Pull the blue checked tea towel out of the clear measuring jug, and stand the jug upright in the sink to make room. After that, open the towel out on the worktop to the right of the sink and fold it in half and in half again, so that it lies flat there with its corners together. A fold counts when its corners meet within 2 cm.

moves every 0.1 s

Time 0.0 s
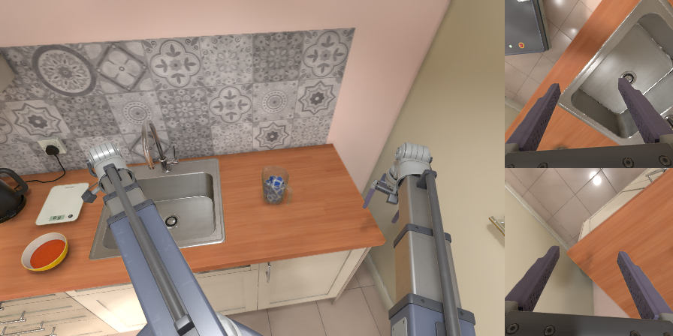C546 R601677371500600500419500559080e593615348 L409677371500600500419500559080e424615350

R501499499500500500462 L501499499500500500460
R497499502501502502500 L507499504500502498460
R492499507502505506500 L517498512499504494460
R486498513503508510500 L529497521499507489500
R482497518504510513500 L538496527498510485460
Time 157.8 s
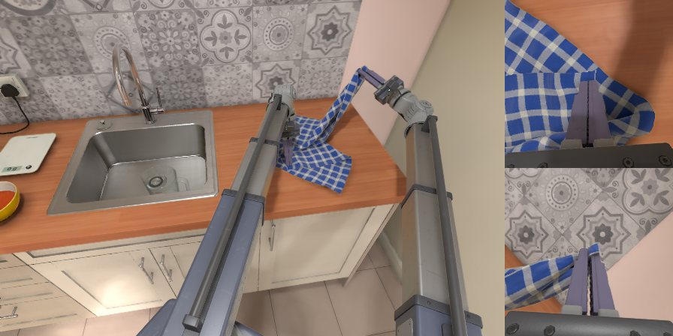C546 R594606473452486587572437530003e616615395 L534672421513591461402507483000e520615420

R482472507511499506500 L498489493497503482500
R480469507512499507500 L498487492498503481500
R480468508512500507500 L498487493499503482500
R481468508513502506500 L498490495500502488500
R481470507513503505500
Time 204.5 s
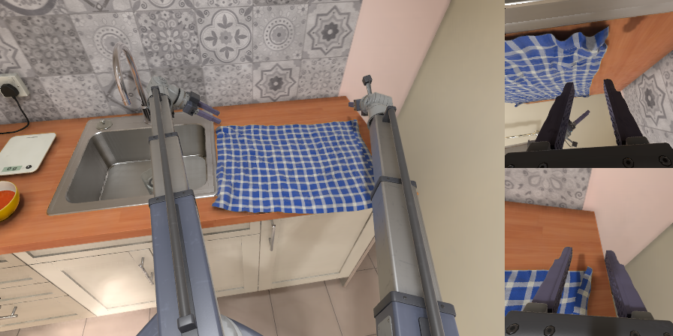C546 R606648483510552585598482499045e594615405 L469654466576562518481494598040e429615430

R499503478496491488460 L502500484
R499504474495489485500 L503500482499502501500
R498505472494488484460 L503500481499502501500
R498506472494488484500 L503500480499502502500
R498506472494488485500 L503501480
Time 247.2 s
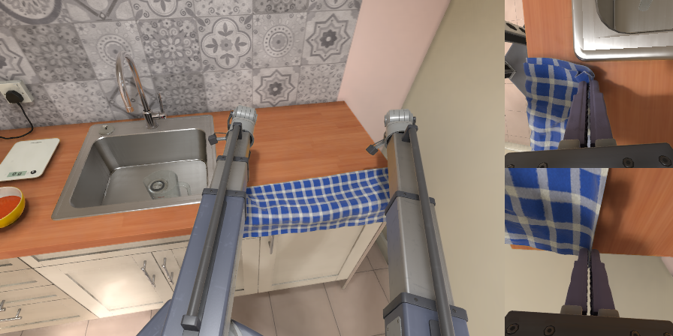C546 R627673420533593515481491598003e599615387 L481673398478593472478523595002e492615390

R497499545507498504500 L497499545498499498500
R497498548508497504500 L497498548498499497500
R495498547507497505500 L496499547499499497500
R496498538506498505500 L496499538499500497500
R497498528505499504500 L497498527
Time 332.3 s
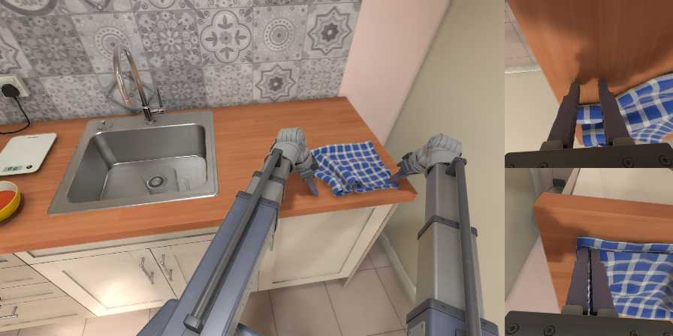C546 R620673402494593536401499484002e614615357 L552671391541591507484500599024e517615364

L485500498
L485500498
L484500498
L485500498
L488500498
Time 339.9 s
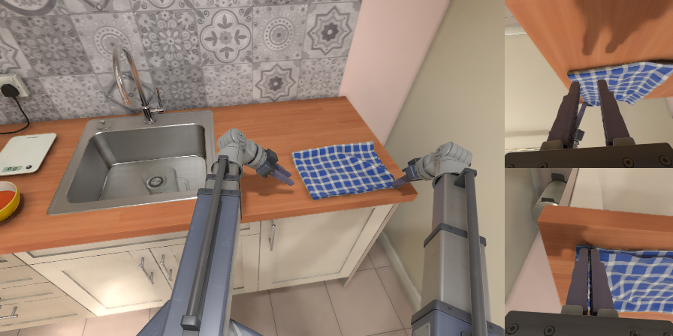C546 R621671397492591541401499484005e614615348 L532659391570570511484500599024e486615359

hold
hold
hold
hold
R500495498504500501511
R501491496508500502500
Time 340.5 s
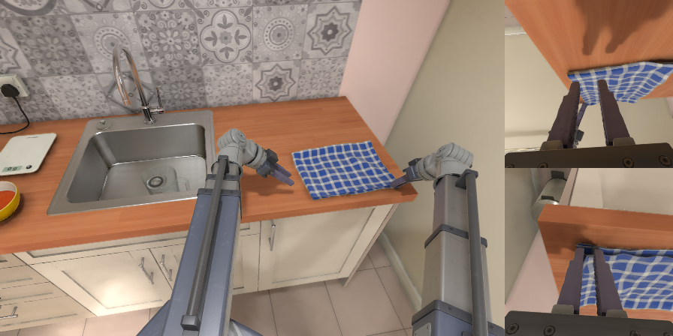C546 R621671396491589545401498484013e614615347 L532659391570570511484500599024e486615359

R502486493512500502500
R503483493514500502500
R504485494512500502500
R503488496509500502500
R502493498
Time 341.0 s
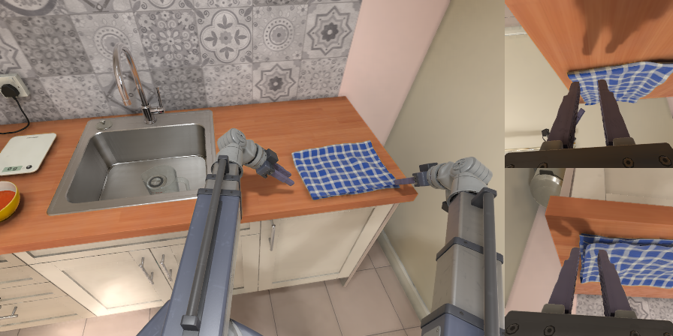C546 R622664394488579560401498484024e616615335 L532659391570570511484500599024e486615359

hold
hold
hold
R500500502500500500476
R500501506499499499500
R500502510498499499500
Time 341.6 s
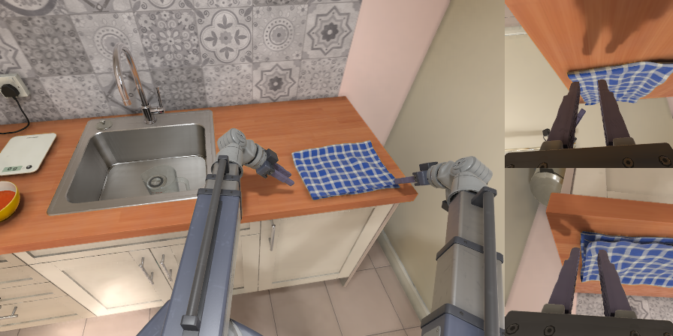C546 R622664396489579560401498483024e617615336 L532659391570570511484500599024e486615359

R500503511497500500500
R500504508496501500500
R500504505496500499500
R500505502496500499500
R501506501495500499500
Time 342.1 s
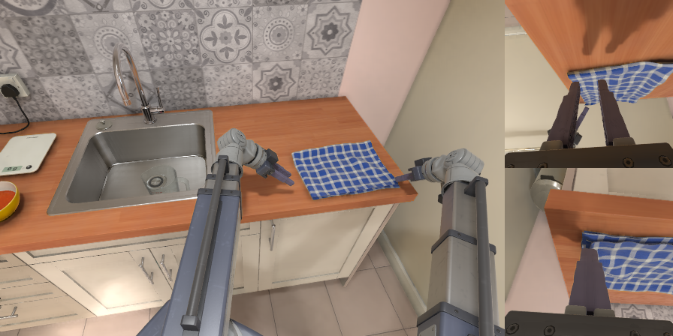C546 R622667399490583554401498484000e617615342 L532659391570570511484500599024e486615359

R502508500493500499500
R504509500491500498500
R504510500490500498500
R503509500490500498500
R502507500491500498500
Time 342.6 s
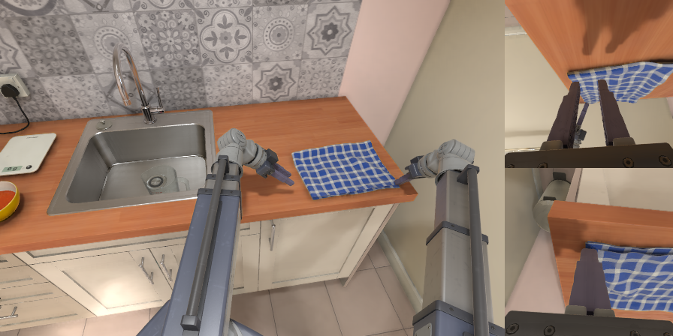C546 R624672399492591540401499484000e617615351 L532659391570570511484500599024e486615359

R501505499493500499500
R501503499496500499500
R501501499
R501501499499500500500
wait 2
R501498499503500501500
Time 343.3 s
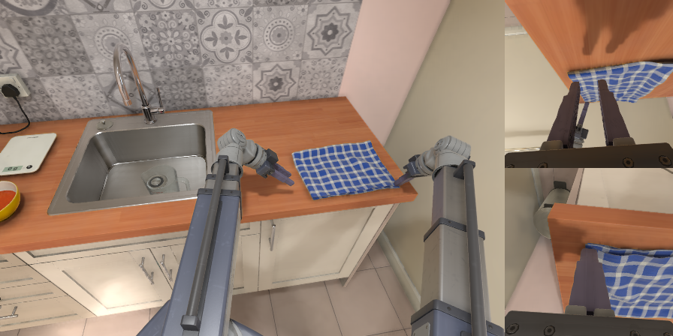C546 R624673400493593536401499484000e617615355 L532659391570570511484500599024e486615359

R502494499507500501500
R503490498511500502500
R503486497512500502500
R504486495512500502500
R505487493510500502500
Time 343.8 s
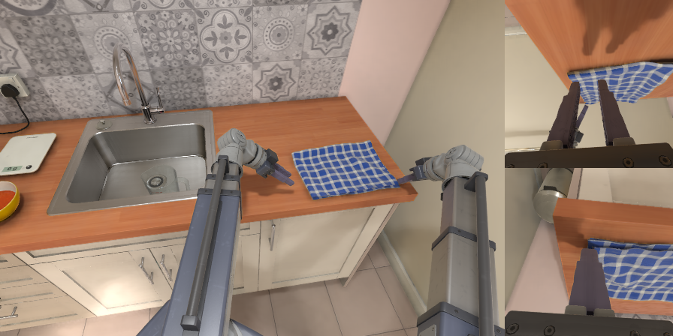C546 R625668398490586551401498484000e619615345 L532659391570570511484500599024e486615359

R505489492508500501500
R505490490507500501500
R505491490506500501500
R505492490505500501500
R504493491504500501500
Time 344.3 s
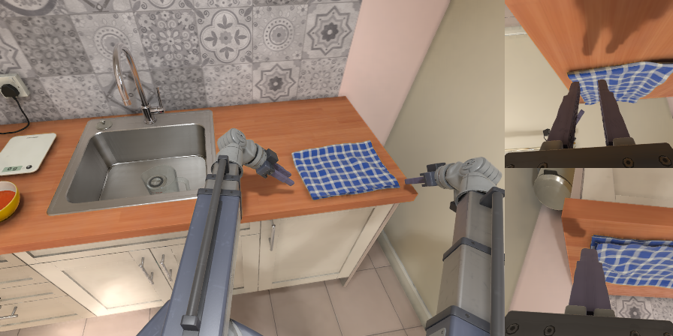C546 R628664394489579561401498484000e621615335 L532659391570570511484500599024e486615359

R503495493503500501500
R501496496
R501498499501500500500
hold
hold
hold
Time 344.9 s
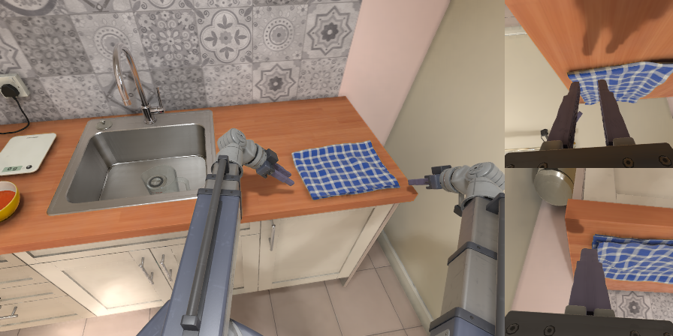C546 R628663392488577563401498484000e622615332 L532659391570570511484500599024e486615359

L502499504499496500512
L505499509498490499500
L508499514497485499500
L509499517497482499500
L509499519497481499500
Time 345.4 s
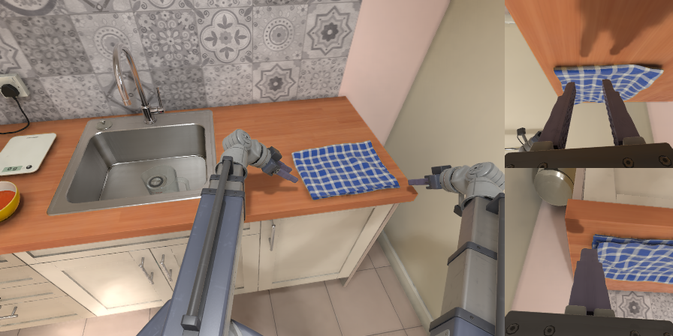C546 R628663392488577563401498484000e622615332 L534659396568570521466504594036e489615358

L509499519497480499500
L510499519497480498500
L510499519497480498500
L510499520497480498500
L509499520497480498500
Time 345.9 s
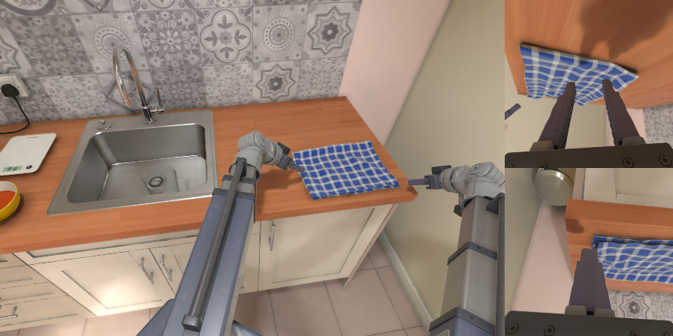C546 R628663392488577563401498484000e622615332 L539659405560571538439510578036e497615357

L510499519496480497500
L510500519496480497500
L510500520496480497500
L509500521496480497500
L510501521496480497500
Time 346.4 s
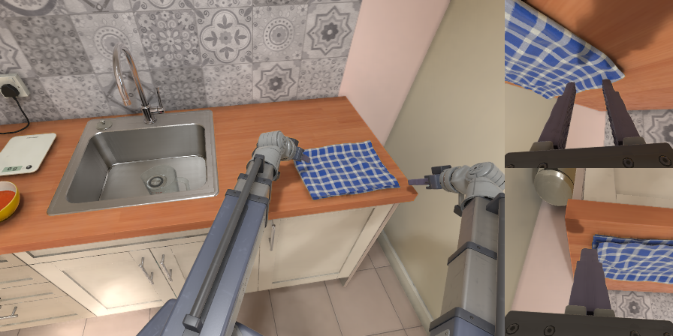C546 R628663392488577563401498484000e622615332 L544659417546571553415519549036e508615360

L510502521496480498500
L510502521496480498500
L510503521495480497500
L510504522495480497500
L510505523494481498500
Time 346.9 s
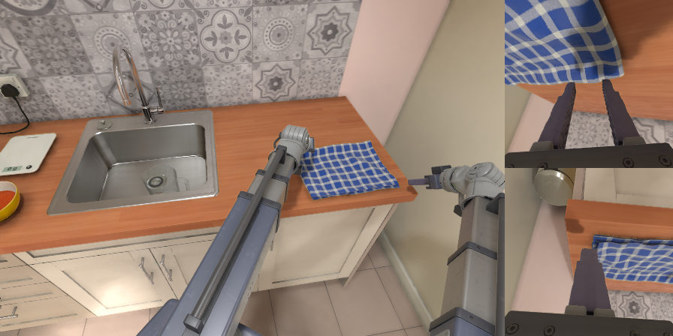C546 R628663392488577563401498484000e622615332 L549661428529574560404525515036e521615367

L509506522494481498500
L509508521493481499500
L507512516491485503500
L505516511488489506500
L501517506486493509500
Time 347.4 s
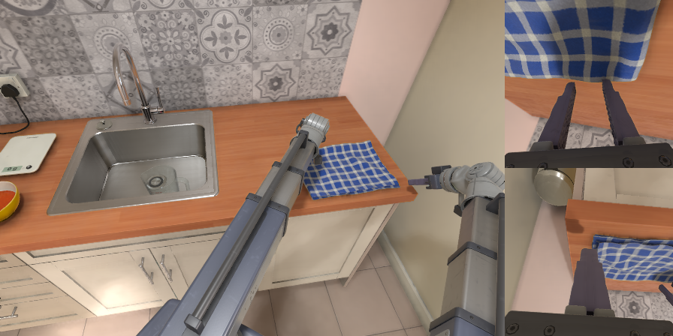C546 R628663392488577563401498484000e622615332 L553667438510583554404522484036e536615381

L500517502485496510500
L500513500486498509500
L500508500489499506500
L500504499494499503500
hold
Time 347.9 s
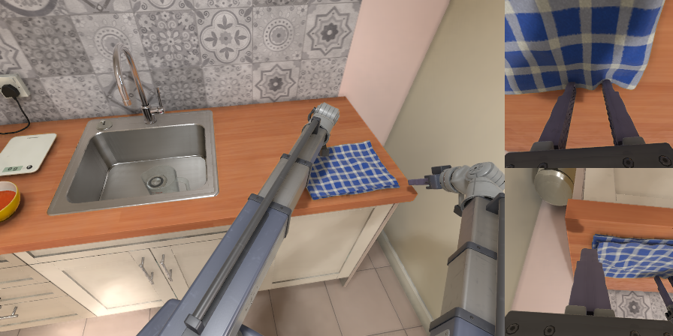C546 R628663392488577563401498484000e622615332 L553673439496593537403506477035e544615394

hold
L500497499504500500500
L500492499509500501500
L502485500515500502500
L506479500518500502500
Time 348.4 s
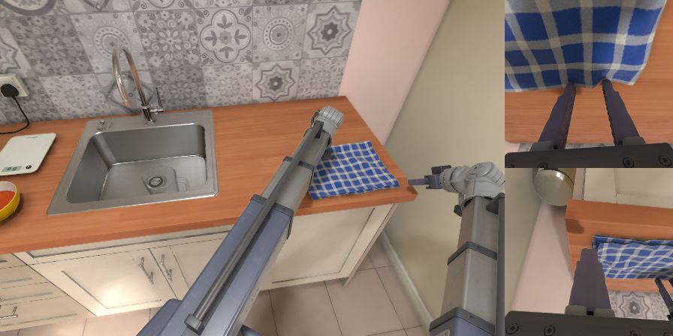C546 R628663392488577563401498484000e622615331 L553670438493588546403505477036e545615387

L515479502516500503500
L522483505512500503500
L528489508507500502500
L529494508503500501500
L530498508500500501500
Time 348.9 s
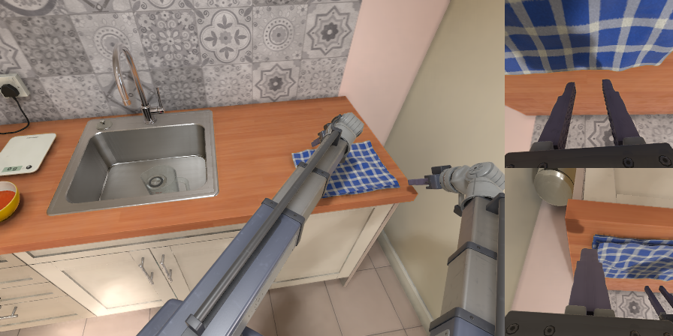C546 R628663392488577563401498484000e622615332 L563664441490578562403505478036e556615382

L530502507498500501500
L526507506494501501500
L523512505490501500500
L514516503485500498500
L506518502483500497500
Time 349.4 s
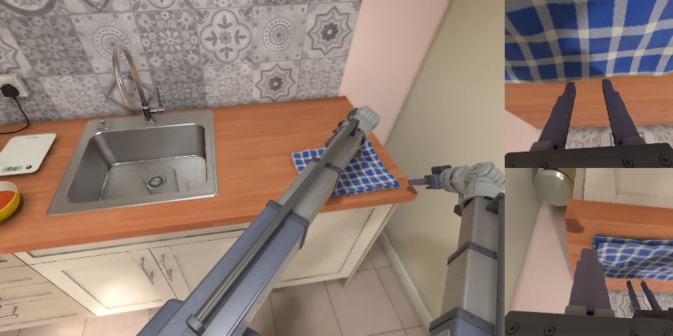C546 R628663392488577563401498484000e622615332 L577668444490586551403501478036e568615392

L500515500484500497500
L499510499488500498500
L499501499497500500500
L500493499506500501500
L500487500513500502500
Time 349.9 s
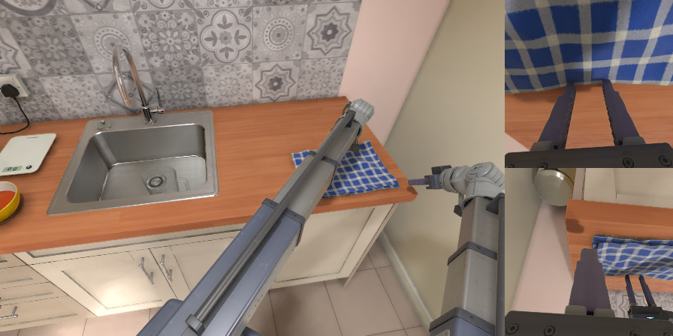C546 R628663392488577563401498484000e622615332 L577672445491591540403501477036e568615399

L502481499517500503500
L508479500517501504500
L514479502515502504500
L515484504511502503500
L513489503507502502500
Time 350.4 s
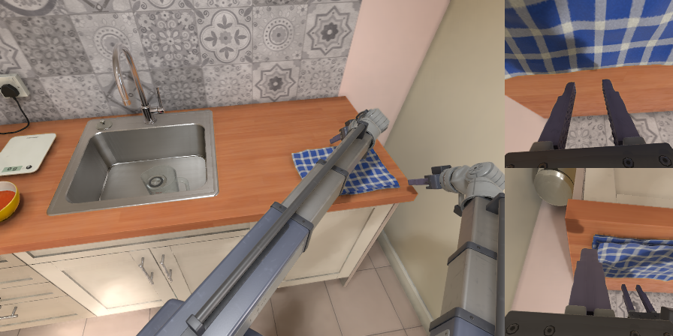C546 R628663392488577563401498484000e622615332 L582663445487578562402500480036e574615387

L507494502
hold
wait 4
L498499499
hold
hold
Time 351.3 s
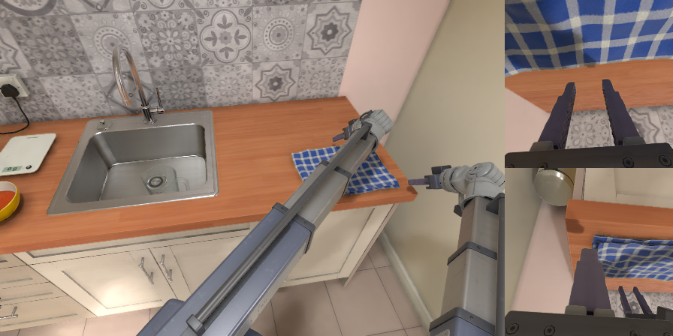C546 R628663392488577563401498484000e622615332 L583662446487576564402500481036e575615387

hold
L506498500
L513499502
L521499503
L525499504
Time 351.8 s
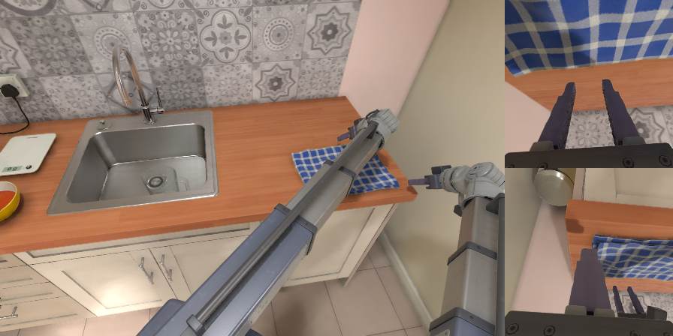C546 R628663392488577563401498484000e622615332 L589662447487576564402500481036e579615388

L527500504
L528500505499500499500
L528502505498500499500
L526504504496500499500
L521509503492500499500
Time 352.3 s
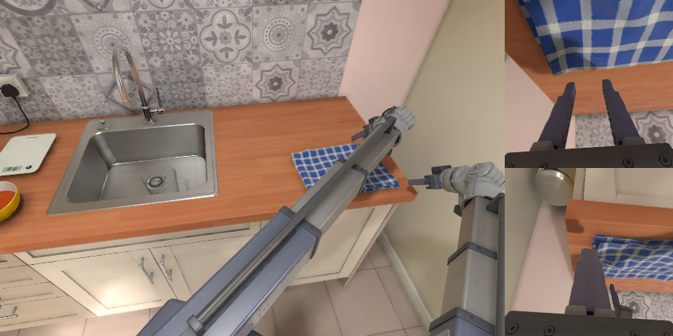C546 R628663392488577563401498484000e622615332 L603664450488579560402500480036e592615393

L516514502488501498500
L509517501485500497500
L503517501483500496500
L499514500485500497500
L499508500490500498500
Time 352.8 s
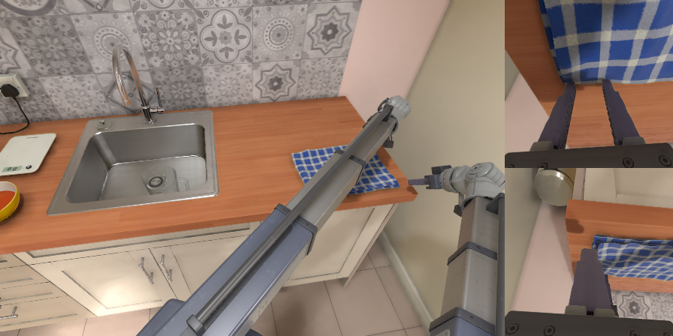C546 R628663392488577563401498484000e622615332 L606672450492592539402500481036e595615406

L500500499498500499500
L500494499505500501500
L499489499511500502500
L499484499514500503500
L497481498516500503500
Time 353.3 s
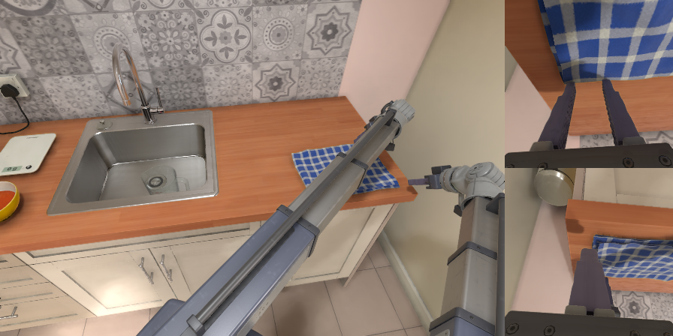C546 R628663392488577563401498484000e622615332 L606669450490587548402500481036e595615401

L496480498516500503500
L494482498513500502500
L494486498509500502500
L496492498505500501500
L498496499
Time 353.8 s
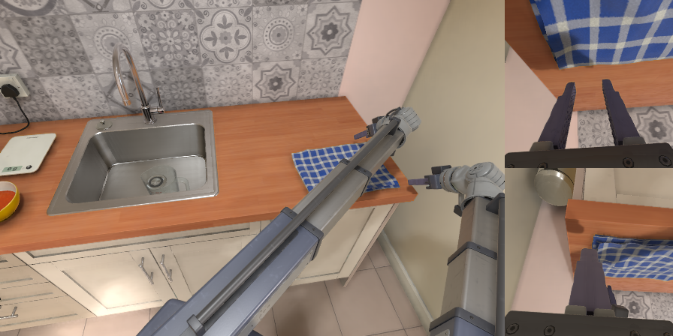C546 R628663392488577563401498484000e622615332 L604662449487576564402500481036e594615391

hold
hold
L489495496503504499540
L479491492506508499540
L468488487507513498540
L463487484507516498540
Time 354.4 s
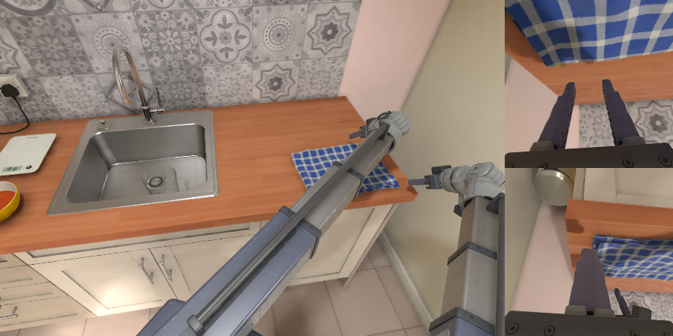C546 R628663392488577563401498484000e622615332 L599660448493573568401502488036e583615385

L461489481506518499540
R499499499 L463491480505519499533
L464493480504519499500
L465494480503519500500
L467495480503519500500
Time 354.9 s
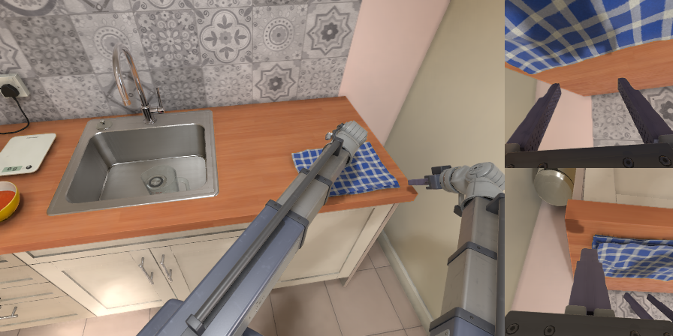C546 R628663392488577563401498484000e622615332 L578656437520566573403504524080e551615371

L470495482502517500500
L473496483502516500500
L475496483502515500500
L475497483502514500500
L476497483502514500500
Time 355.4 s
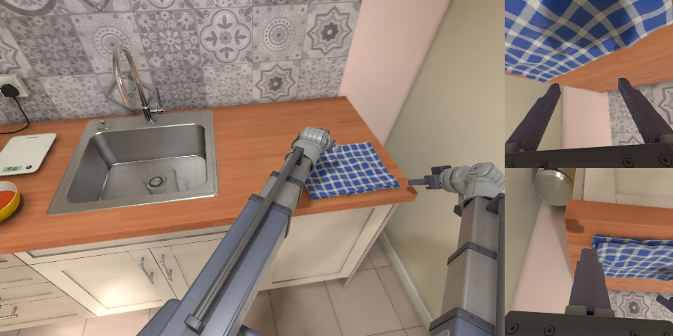C546 R628663392488577563401498484000e622615332 L566654429538563567412503547080e528615364

L476497482501514500500
L475497481501514500500
L473498478502516500500
L470497476502517501500
L468497473502518500500
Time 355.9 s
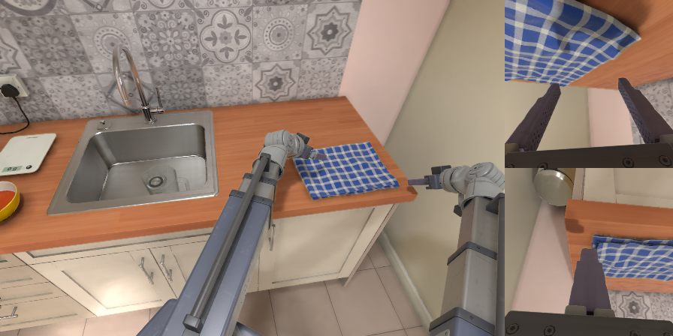C546 R628663392488577563401498484000e622615332 L551653418556562555429501571080e508615359

L468498471502519500500
L467498470502520500500
L467498470502520500500
L466498469502520500500
L468498469502519501500
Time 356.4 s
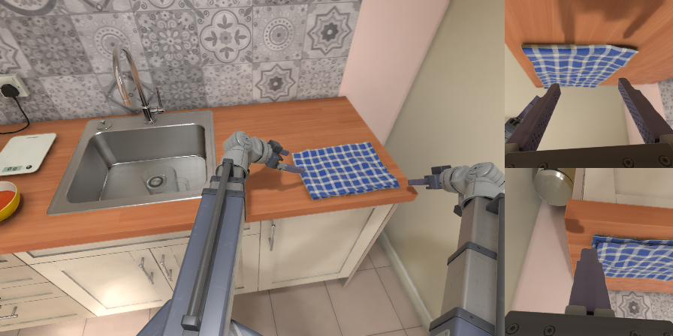C546 R628663392488577563401498484000e622615332 L534652403572560535457498590080e487615356

L474499475502516500500
L481499482501512500500
L489499490
L496500496500502500500
L500500499
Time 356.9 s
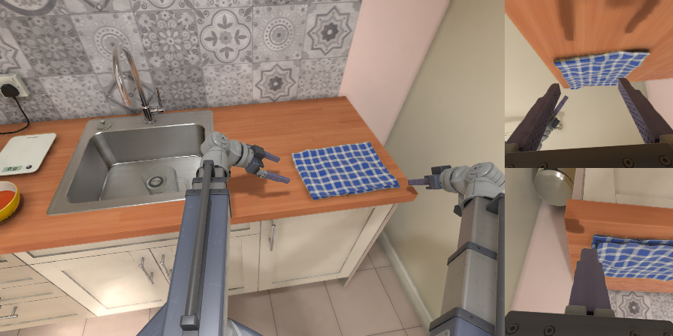C546 R628663392488577563401498484000e622615332 L525652395577560523473497596080e478615355

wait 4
L501499500
hold
hold
hold
R498499503
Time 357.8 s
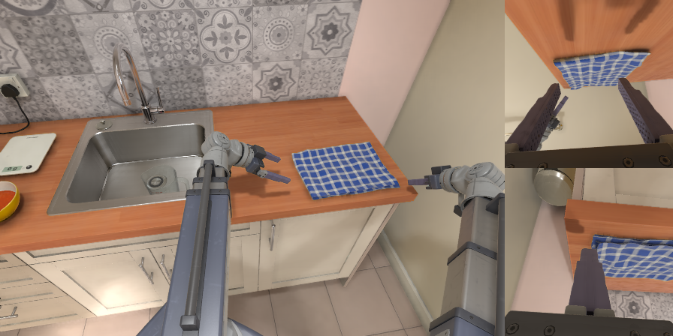C546 R628663392488577563401498484000e622615332 L526652395577560523474497596080e478615355

R496500507
R494500511
R493500513499500500500
R492500514
R492501514498500499500
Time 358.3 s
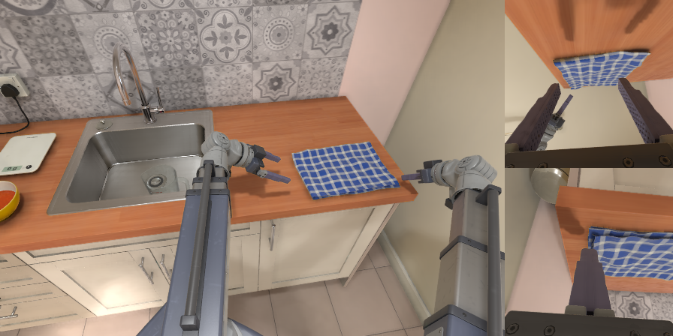C546 R625663398488577562401498484000e620615337 L526652395577560523473497596080e478615355

R492503514497500499500
R493505513495500499500
R495509511492500499500
R497512508489500498500
R501514505487500497500
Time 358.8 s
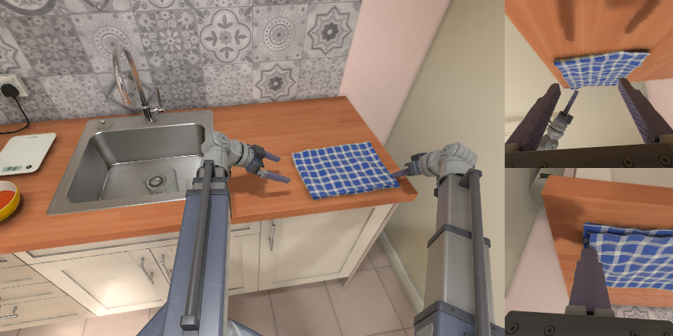C546 R622668404490585552401499484000e617615348 L526652395577560523473497596080e478615355

R503515501485500497500
R503512500486500498500
R502508500490500498500
R502500499498500500500
R503493498506500501500
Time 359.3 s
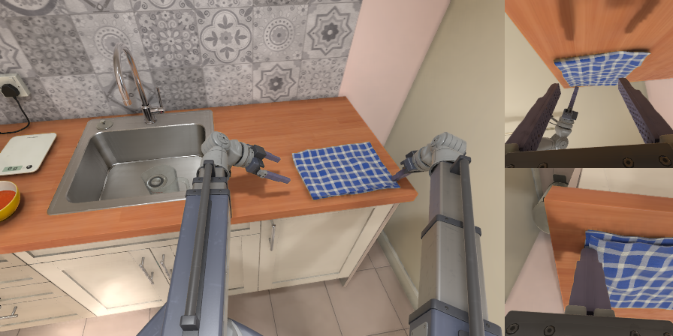C546 R623672404493592538401499484000e617615358 L526652395577560523473497596080e479615355

R505487496513500503500
R506481491517500503500
R506481486515500502500
R507485482511500502500
R507489481507500502500
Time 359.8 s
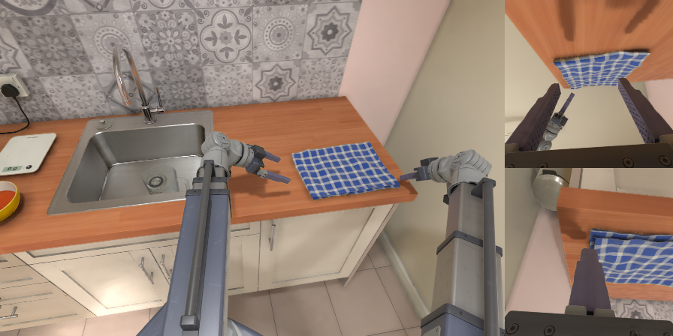C546 R626665398488580559401498484000e620615342 L526652395577560523473497596080e478615355

R507491480506500501500
R505493483504500500500
R504495487503500500500
R503497493
hold
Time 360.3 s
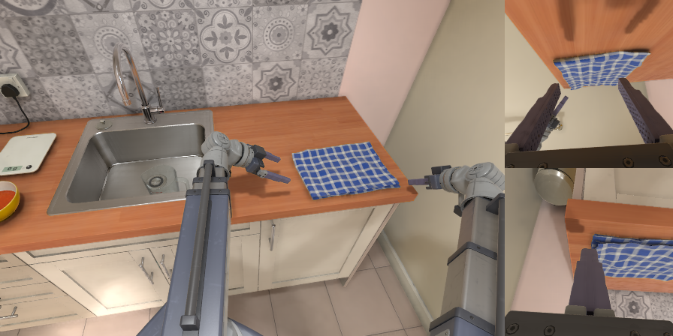C546 R628663392488577563401498484000e622615331 L526652395577560523473497596080e478615355

hold
hold
R498500502
R496501505499500500500
R495502508498500500500
R494503510497500500500
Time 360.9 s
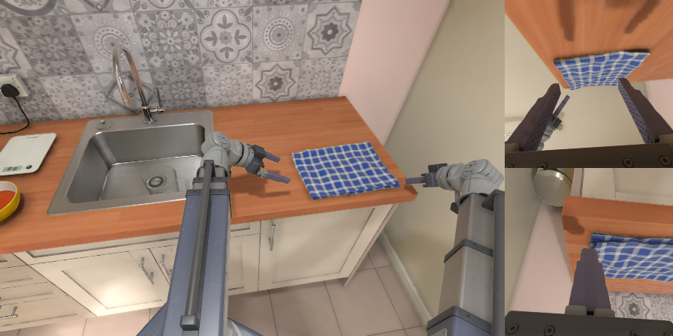C546 R627663394488577562401498483000e621615334 L526652395577560523473497596080e478615355

R494505510496500499500
R495507508494500499500
R496510506492500498500
R498512504490500498500
R499513502488500498500
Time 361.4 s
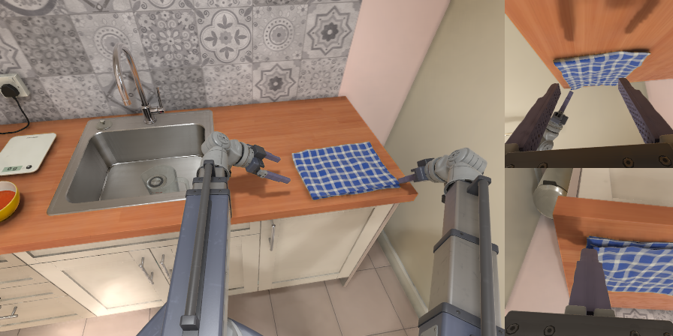C546 R625668398490586551401499484000e619615343 L526652395577560523473497596080e478615355

R499513501487500498500
R498511500488500498500
R498507500491500498500
R499503499495500499500
hold
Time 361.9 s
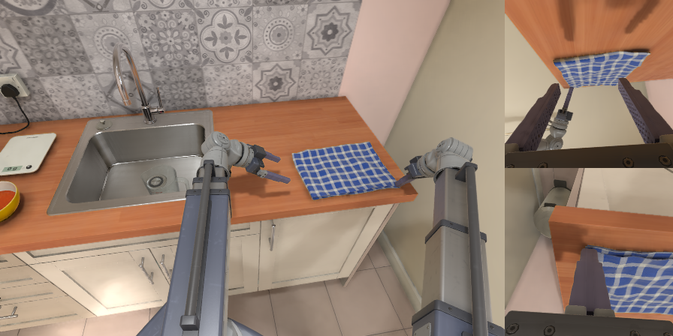C546 R624673398493593537401499484000e617615353 L526652395577560523473497596080e478615355

hold
hold
R501496499504500501500
R502492499508500502500
R503487497512500502500
R504485496513500502500
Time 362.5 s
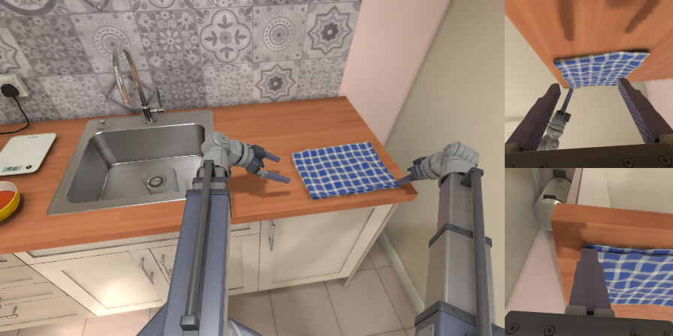C546 R625671398491590543401498484000e618615347 L526652395577560523473497596080e478615355

R506485493512500502500
R506486492511500502500
R506488490509500502500
R505489490507500502500
R505491491506500501500
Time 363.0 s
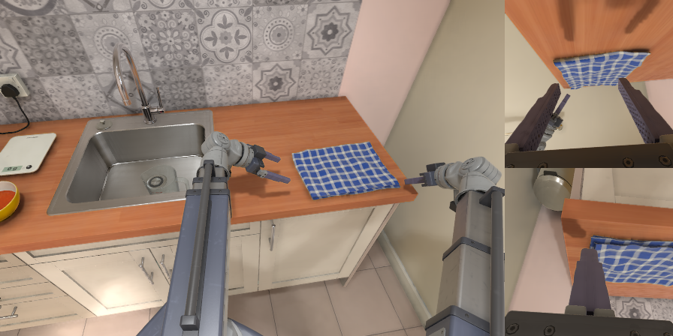C546 R627664394488579560401498483000e621615335 L526652395577560523473497596080e478615355

R504493493504500500500
R502496496502500500500
hold
hold
hold
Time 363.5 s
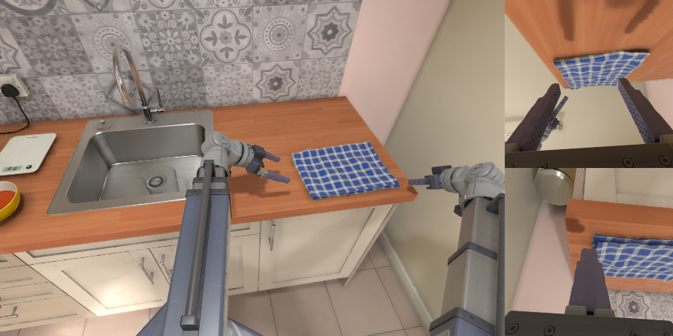C546 R629663392488576563401498483000e622615331 L526652395577560523473497596080e478615355

R498496493502500501540
R496492486505500501540
R493487478508500501540
R491485475509501500540
R487484475509501500540
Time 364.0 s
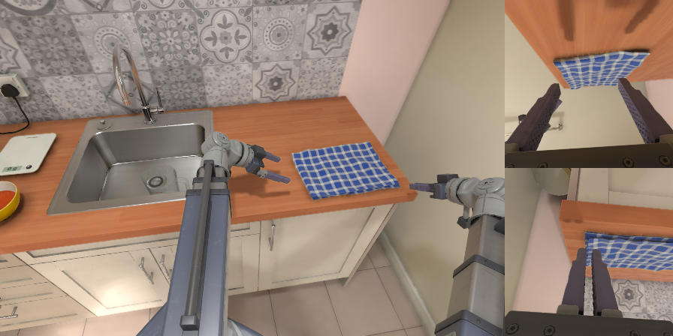C546 R625658383488569571401499484012e619615320 L526652395577560523473497596080e478615355

R484485477509500500540
R484488482507500500540
R488491488505501500540
R493495494503500500540
R498498498501500500537
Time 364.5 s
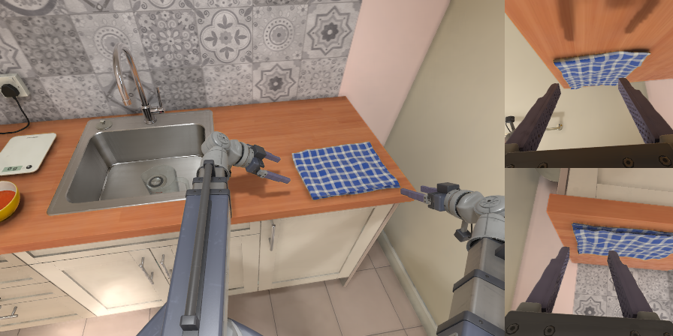C546 R619654377488562577401501484052e612615308 L526652395577560523473497596080e478615355

hold
hold
hold
hold
hold
